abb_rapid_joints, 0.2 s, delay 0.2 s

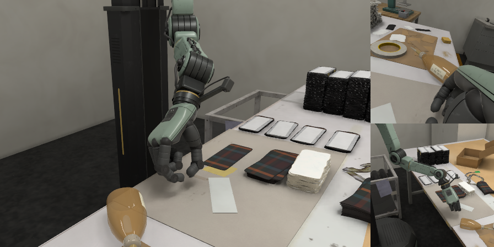R joints 50 14 72 -24 -50 71, 459 -505 30, 36 -9 -93, -23 -97 0, 3, tips 22 40 129, 24 72 131, 8 53 90, -14 48 80. Torso joints 728. Camera 825 -1025 380, -54 77 -33, 82 58 0
MoveAbsJ [49.5,14.1,72.0,-24.2,-49.7,70.9], vmax, fine, tool0;
g_MoveTo 2.9;
Set_thumb [22.1,40.4,129.1];
Set_index [24.2,72.2,130.7];
Set_middle [7.9,52.7,89.6];
Set_ring [-13.7,48.4,79.6];
Set_torso [728.3];

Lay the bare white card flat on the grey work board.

MoveAbsJ [43.0,17.1,69.6,-34.7,-59.7,91.1], vmax, fine, tool0;
g_MoveTo 27.7;
Set_thumb [22.0,23.4,129.0];
Set_index [22.1,89.9,130.8];
Set_middle [7.9,52.7,89.7];
Set_ring [-13.2,47.9,79.3];
